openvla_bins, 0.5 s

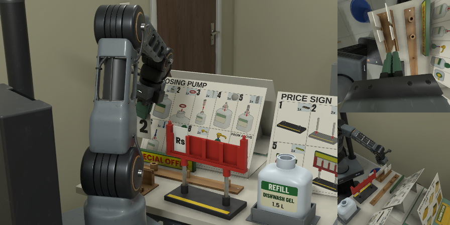R -79 2 1501, -25 86 44, 53 -26 81, 2. Camera 663, -2 -96 -29

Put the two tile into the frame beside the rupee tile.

160 71 83 127 132 131 0
